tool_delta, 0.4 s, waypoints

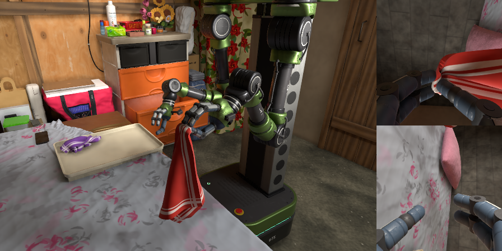R -142 487 1052, -28 31 -91, -10 -95 -30, 36, tips 0 -27 146, 12 26 146, -12 26 146. L 4 280 611, -75 3 -67, 3 100 2, 0, tips 0 5 144, 12 -12 147, -12 -12 147. Base. Camera 1192, 0 41 91, 100 0 0

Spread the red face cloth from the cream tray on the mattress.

R500500500500500500501t500500500i500500500m500501500 L519502498499506500500t500473483i500522489m500523489 B500500500
